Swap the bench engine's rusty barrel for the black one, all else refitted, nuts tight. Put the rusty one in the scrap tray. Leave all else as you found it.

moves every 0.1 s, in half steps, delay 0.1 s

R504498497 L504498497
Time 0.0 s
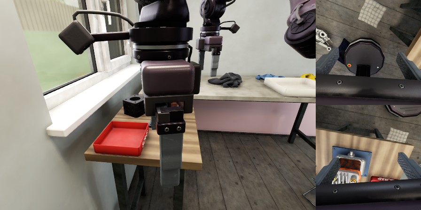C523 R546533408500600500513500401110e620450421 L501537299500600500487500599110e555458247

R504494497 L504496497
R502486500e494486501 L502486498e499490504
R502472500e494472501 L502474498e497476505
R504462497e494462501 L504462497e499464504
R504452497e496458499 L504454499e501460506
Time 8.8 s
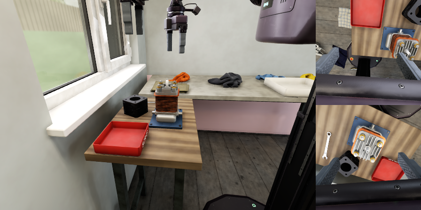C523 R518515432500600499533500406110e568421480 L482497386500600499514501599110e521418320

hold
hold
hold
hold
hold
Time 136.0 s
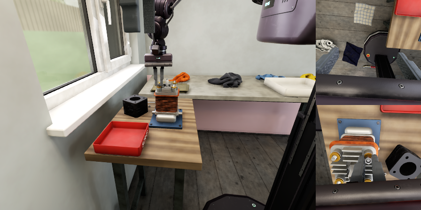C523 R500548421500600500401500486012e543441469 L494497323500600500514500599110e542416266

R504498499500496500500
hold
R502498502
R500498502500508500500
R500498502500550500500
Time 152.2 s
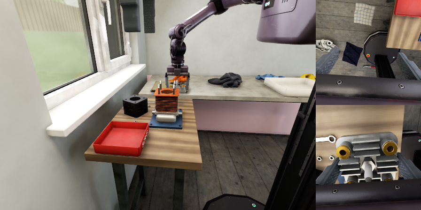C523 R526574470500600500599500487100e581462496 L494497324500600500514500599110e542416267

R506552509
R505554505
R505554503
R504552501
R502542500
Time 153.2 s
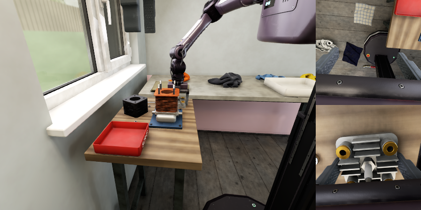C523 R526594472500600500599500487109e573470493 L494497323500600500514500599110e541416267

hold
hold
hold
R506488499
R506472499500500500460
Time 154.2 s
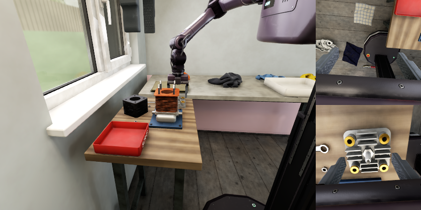C523 R526577471500600500600500491072e582464496 L494497323500600500514500599110e541416267

R489402471500464500470
R483406460502450500500
R478412451502436500500
R474424441500422498500e458472489
R471434434500412498500e445470485
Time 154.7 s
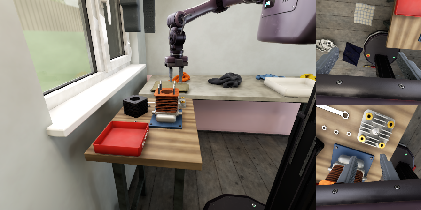C523 R520552460500600500590500543042e580457495 L494497323500600500514500599110e541416267

R471452430500408500500e438474478
R470472428500406500500
R471500434500410500500
R474526439500420500500
R485550458500444500500
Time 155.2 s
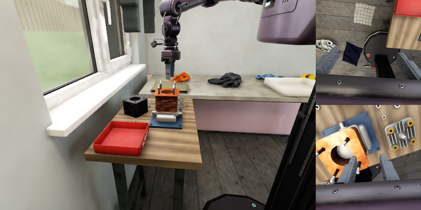C523 R512548441500600500527500596042e562454488 L494497323500600500514500599110e542416267

R490560477500470500500
R499548492498488500500
R502530500498498502460
R504514501500502502460
R504502499500500500460
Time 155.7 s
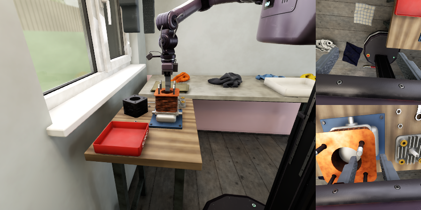C523 R511560439500600500513500599040e558458486 L494497323500600500514500599110e542416267

R502498498500500500500
R500498500500500500467
R502498500500500500500
hold
hold
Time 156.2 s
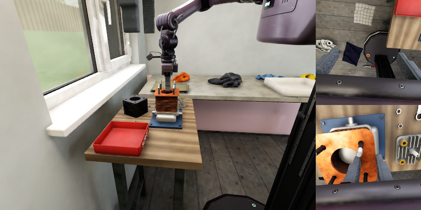C523 R510559439500600500514500599028e558458486 L494497323500600500514500599110e542416267

hold
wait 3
R504482497
R504464497e502478502
R504452497
R504446497
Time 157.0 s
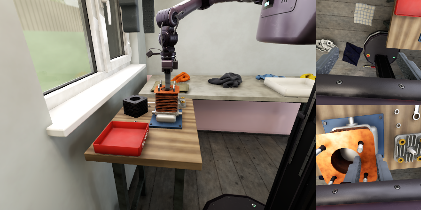C523 R511553439500600500514500599028e559454486 L494497323500600500514500599110e542416266

R504440497
R503440495e506472501
R503448481e492462489
R500458460e476458477
R499480431e453468461
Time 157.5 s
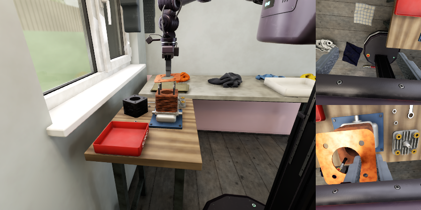C523 R511539434500600500513500599027e558446485 L494497323500600500514500599110e542416267

R498502409e437482447
R499524403e429502438
R497538407e434518440
R501550415e440528441
R500560421e443542436
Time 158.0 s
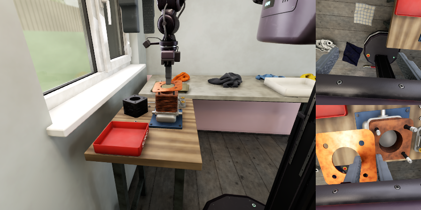C523 R510547409501600501513499599027e541447469 L494497323500600500514500599110e542416267

R501568429e452556443
R500576437
R500582449
R502586459
R501592469
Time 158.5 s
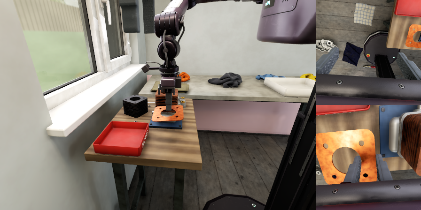C523 R509569393501600500513500599027e530463453 L494497323500600500514500599110e542416266

R500594478
R502586488
R503574495
R502554500e498528478
R503534504498500502515e500518488
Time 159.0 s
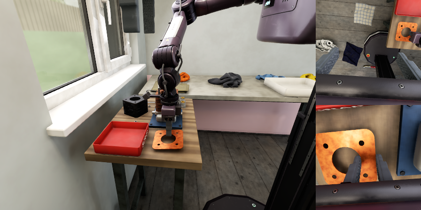C523 R509592389500600500513500599027e529476444 L494497323500600500514500599110e542416266

R500514502
R503506504
R503502504502500498500
hold
hold
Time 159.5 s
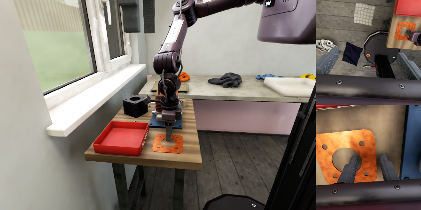C523 R509594389500600500513500599042e529477444 L494497323500600500514500599110e542416267

hold
R503484506
R503466506
R502450500
R504442499500500500540
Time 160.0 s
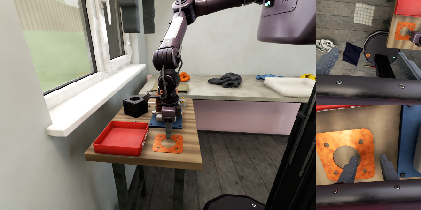C523 R509586389500600500513500599042e529474446 L494497323500600500514500599110e542416267

R502438500500500500540
R502436502500500500540
R503424504500500500540
R501410508500500500540e503444520
R503400518500500500540
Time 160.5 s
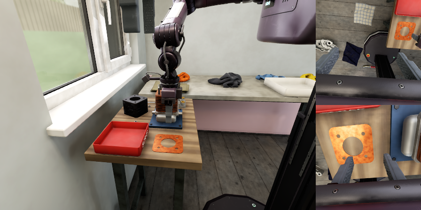C523 R509567390499600500513500599071e530462452 L494497323500600500514500599110e542416266

R503398530500500500539
R504406548
R503418566
R502442587
R504472599
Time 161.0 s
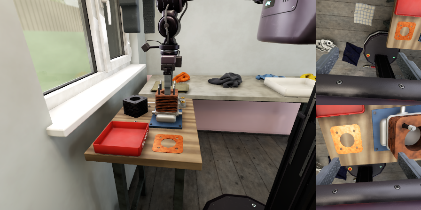C523 R509544405499600500513500599110e539448467 L494497323500600500514500599110e542416266

R504508603e552498559
R501536597e544508546
R500560575
R502576548
R502576524
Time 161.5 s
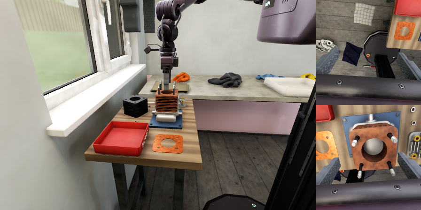C523 R509555427500600499513501599110e550453479 L494497323500600500514500599110e542416267

R503564506
R502546498
R502530500
R502514500
hold
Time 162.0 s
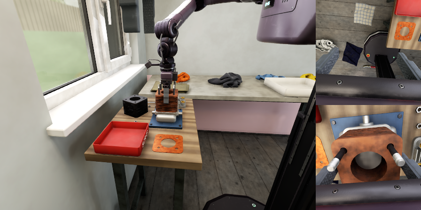C523 R509567428500600500513500599110e548459478 L494497323500600500514500599110e542416266

R502498500
R502498500500500500460
R502498500500500500460
R502498500500500500460
R502498500500500500460
R502498498500500500490
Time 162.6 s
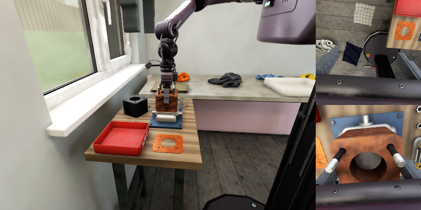C523 R509567428500600500513500599100e548459478 L494497323500600500514500599110e542416267

R502498498500500500490
R502498498500500500490
hold
hold
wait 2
R502478500
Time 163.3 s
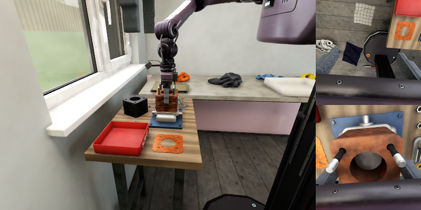C523 R509567428500600500513500599100e548459478 L494497323500600500514500599110e542416267

R502460500
R502436498
R502414498
R502412498e513456508
R502420498
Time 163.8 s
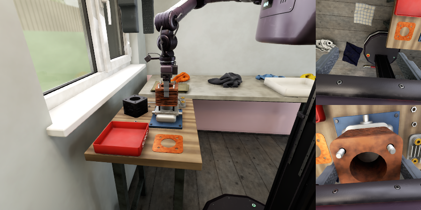C523 R509555428500600500513500599100e551452480 L494497324500600500514500599110e542416266

R502428498
R500428498
R502428498e508470499
R502428498e507456493
R502428498e509448491
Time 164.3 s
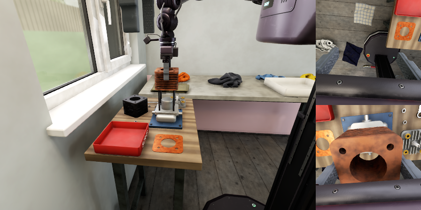C523 R509538428501600500513500599100e555443481 L493497324500600500514500599110e542416266

R501428496e508448487
R489436483e494454477
R473450468e474468466
R451474447e449484447
R436500429e432496430
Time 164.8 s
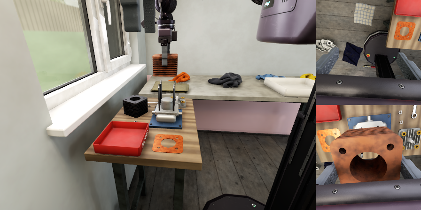C523 R505524424500600500513500599100e550433474 L494497324500600500514500599110e542416266

R431518422e426510419
R433528422e430520416
R438534427e438526415
R441540433e445530412
R443546436
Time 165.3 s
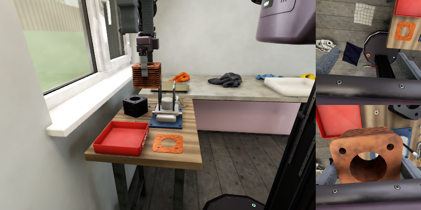C523 R484536401501600500513500599100e533439452 L493497323500600500514500599110e542416266

R444550438
R446556442
R449562447
R456570454
R466572463
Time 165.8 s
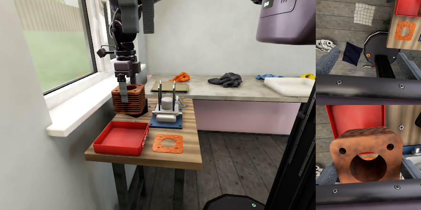C523 R470554386501600500513500599100e524455427 L493497323500600500514500599110e542416266

R480560479
R493542495
R499516504
hold
hold
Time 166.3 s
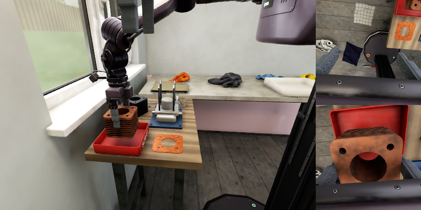C523 R465569381500600500513500599100e524465417 L494497323500600500514500599110e542416266

R505486505
hold
hold
R505486505
R507486507
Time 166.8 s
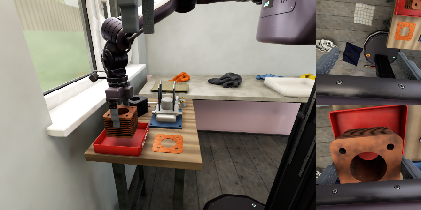C523 R465569382500600500513500599100e524465417 L493497323500600500514500599110e542416266

R507486507
hold
hold
hold
R504478514500504500500
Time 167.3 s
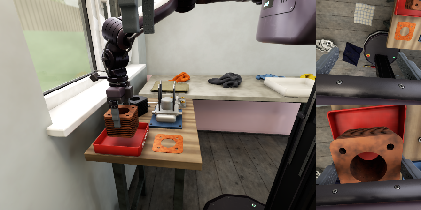C523 R466569382500600500513500599100e524465418 L493497323500600500514500599110e542416266

R504474524500508500500
R503498522500506502500
R507532507
R506546501
R504540499e511558466
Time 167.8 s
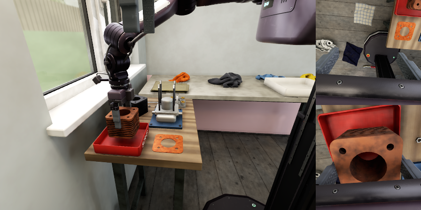C523 R466575386500600500517500599100e525470418 L494497323500600500514500599110e542416266

R504526499e509550470
R509514503e506528477
R507498503e502510486
Re500502488
R507490503e500502490
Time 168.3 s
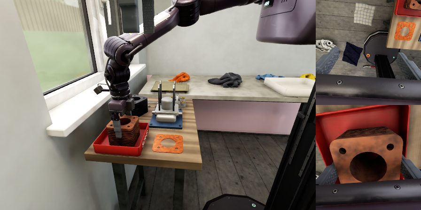C523 R466581385500600500517500599100e526477415 L494497323500600500514500599110e542416266

Re500502490
Re501500492
Re499500492
hold
R506500501500500500510
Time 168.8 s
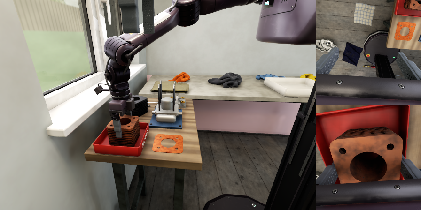C523 R466581385500600500517500599100e526477415 L494497323500600500514500599110e542416266

hold
R507500503
hold
R507498505
R507484503
